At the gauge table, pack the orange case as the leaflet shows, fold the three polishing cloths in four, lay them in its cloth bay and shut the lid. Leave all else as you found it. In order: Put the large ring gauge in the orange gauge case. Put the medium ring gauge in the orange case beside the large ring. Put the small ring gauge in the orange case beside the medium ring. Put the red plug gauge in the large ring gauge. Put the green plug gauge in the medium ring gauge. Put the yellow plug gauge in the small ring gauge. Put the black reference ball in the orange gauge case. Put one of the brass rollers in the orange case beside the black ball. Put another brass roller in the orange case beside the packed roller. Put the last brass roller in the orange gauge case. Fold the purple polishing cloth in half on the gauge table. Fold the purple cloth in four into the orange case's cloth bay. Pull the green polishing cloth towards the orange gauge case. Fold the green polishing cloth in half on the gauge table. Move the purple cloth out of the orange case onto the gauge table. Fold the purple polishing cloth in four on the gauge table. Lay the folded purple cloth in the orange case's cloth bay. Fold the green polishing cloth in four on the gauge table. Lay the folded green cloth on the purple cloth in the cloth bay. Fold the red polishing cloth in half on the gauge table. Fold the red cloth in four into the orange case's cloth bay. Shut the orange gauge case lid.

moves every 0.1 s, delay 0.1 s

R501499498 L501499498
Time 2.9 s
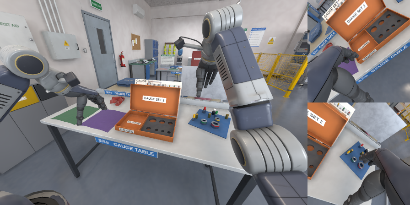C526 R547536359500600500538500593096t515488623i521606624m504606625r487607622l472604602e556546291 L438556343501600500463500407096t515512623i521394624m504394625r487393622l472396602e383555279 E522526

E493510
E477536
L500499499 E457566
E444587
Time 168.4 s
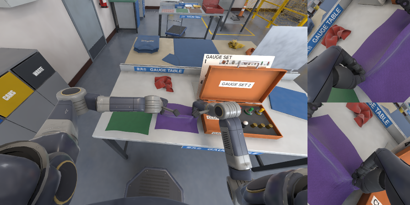C552 R559636336500600500479500598000t514537625i521548625m505549626r487547621l472549609e580626247 L511637341499600500460500408000t515460625i521449626m505451625r488453622l472451610e421580316 E505552

R500478501500499500500 L500478499e499490503
R499477501 L499477501501500500500e499489503
R498476502501500500500 L499476502e499488503
R498476503502500500500 L498477503502500500500e497489502
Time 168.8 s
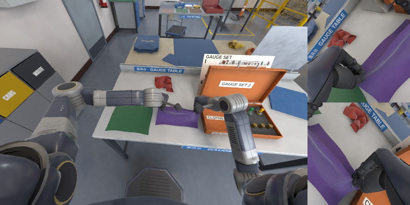C552 R558625337500600500478500598000t514537625i521548625m505549626r487547621l472549609e588621255 L511625342499600501460500408000t515460625i521449626m505451625r488453622l472451610e421573317 E505552

R498478505503500499500 L498478505503500500500e498489502
R498480506503500499500 L498480506503500500500e498488502
R498482507503500500500 L498482507503500499500
R498485510503500500500 L498484511503500499500
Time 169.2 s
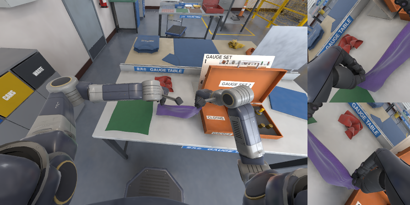C552 R558617340501600504478496598000t514537625i521548625m505549626r487547621l472549609e591617260 L510617344500600505460504408000t515460625i521449626m505451625r488453622l472451610e420569318 E505552

R497487514504500500500 L498486514504500500500
R498488518505500500500 L497488517504500500500
R498489520505500499500 L497489519505500499500
R497492520504500499500 L496493520505500499500
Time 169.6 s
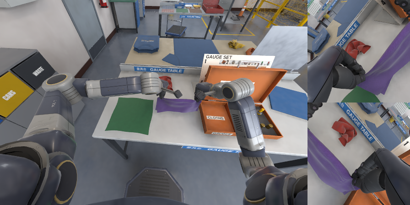C552 R557611347501599510478490597000t514537625i521548625m505549626r487547621l472549609e593614266 L509611352500599510460509409000t515460625i521449626m505451625r488453622l472451610e419567318 E505552

R497496519504500500500 L496496520504500499500e497497499
R497498519504500500500 L497498520504500500500
R497498519504500499500 L498498519504500500500
R498499518504500499500e501495508 L498499518503500499500
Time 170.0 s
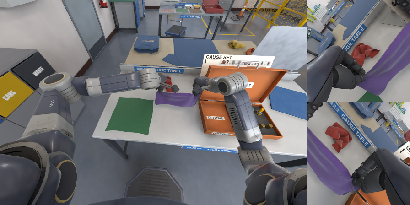C552 R556610357502599516478485596000t514537625i521548625m505549626r487547621l472549609e593611271 L508610361501599517460515410000t515461625i521449626m505451625r488453622l472451610e418566318 E505552

R498499516504500500500 L498499516503500499500
R498499511 L498499511
R499499507 L499499507502500500500
R499499503501500500500 L499499503
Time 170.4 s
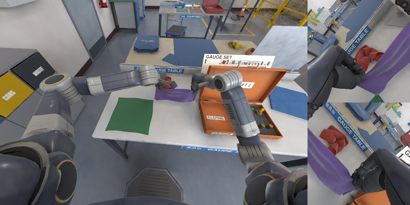C552 R555609363502598519478482596000t514537625i521548625m505549626r487547621l472549609e593609274 L508609368502598520460519410000t515461625i521449626m505451625r488453622l472451610e418566317 E505552

hold
R500500499
R500500499
hold
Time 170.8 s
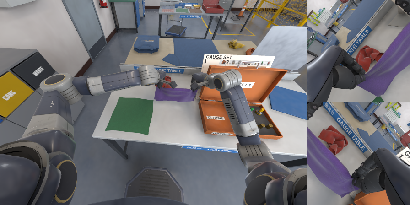C552 R555609364502598520478481596000t514537625i521548625m505549626r487547621l472549609e593609274 L507609369502598521460520410000t515461625i521449626m505451625r488453622l472451610e418566317 E505552

hold
hold
hold
hold
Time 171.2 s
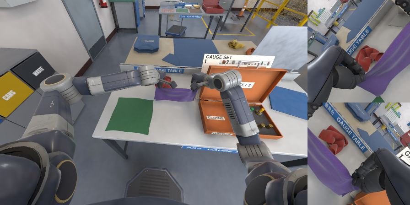C552 R555610364502598520478481596000t514537625i521548625m505549626r487547621l472549609e593609274 L507609369502598521460520410000t515461625i521449626m505451625r488453622l472451610e418567317 E505552

hold
hold
R501503497501500500500 L501503497
R502506494502501500500 L503506494501500500500
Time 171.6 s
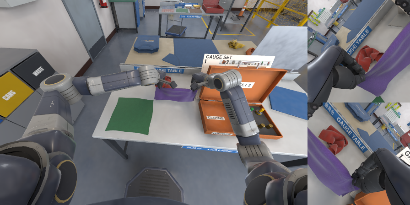C552 R555610364502598520478481596000t514537625i521548625m505549626r487547621l472549609e593609274 L507609368502598521460520410000t515461625i521449626m505451625r488453622l472451610e418567317 E505552

R503509491503501500500 L504510491503500499500
R504511489503500499500 L504512490503500499500e500507499
R504513489503500499500 L503513489503500499500
R503514488503500500500 L503512489503500500500
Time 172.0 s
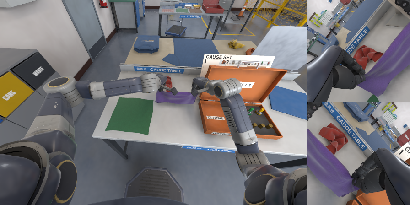C552 R557614361503597524478477595000t514537625i521548625m505549626r487547621l472549609e591614268 L509614365502597524460523411000t515461625i521449626m505451625r488453622l472451610e419570317 E505552

R502513488503500500500 L502513488503500500500
R501512488503500500500 L501513488503500500500
R501512488503500499500 L501513487503500500500
R501513487502500499500 L501512487502500499500
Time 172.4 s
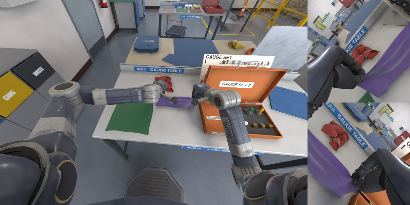C552 R558620356503596529479472594000t514537625i521548625m505549626r487547621l472549609e586621258 L510620360502596529460527412000t515461625i521449626m505451625r488453622l472451610e419574316 E505552

R500513487502500500500 L500512487502500499500e501507498
R500512487502500500500 L499512488502500500500e500507498
R500512487502500500500 L500512487502500500500e500510497
R500512487502500499500 L500512487502500500500
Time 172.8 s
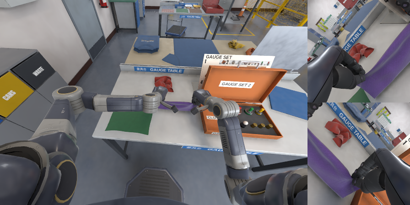C552 R558626351503595532478469593000t514537625i521548625m505549626r487547621l472549609e578627248 L511626355503595531460530413000t515461625i521449626m505451625r488453622l472451610e419578315 E505552

R499512487502500499500 L499512487502500500500
R499513486502500500500 L499512487503500500500
R499512486502500500500 L499512487
R499511487 L499512486502500500500
